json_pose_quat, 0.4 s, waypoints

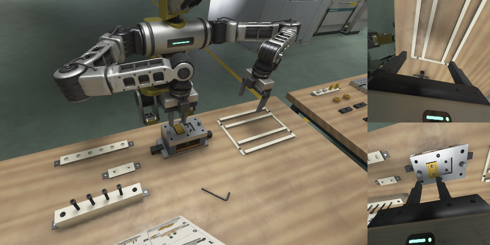R 381 -130 157, 0 0 -100, 2 100 0, 37. L 380 200 157, 0 0 -100, 100 -3 0, 106. Base. Camera 807 -353 627, -62 36 -70, 44 90 8
{"right": {"position": [0.381, -0.130, 0.157], "rotation": [0.001, 0.011, 1.000, -0.001], "gripper": 0.037}, "left": {"position": [0.380, 0.200, 0.157], "rotation": [0.000, -0.718, -0.696, -0.002], "gripper": 0.106}, "base": [0.000, 0.000, 0.000]}

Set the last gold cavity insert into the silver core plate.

{"left": {"position": [0.380, 0.201, 0.157]}, "base": [0.000, 0.000, 0.097]}
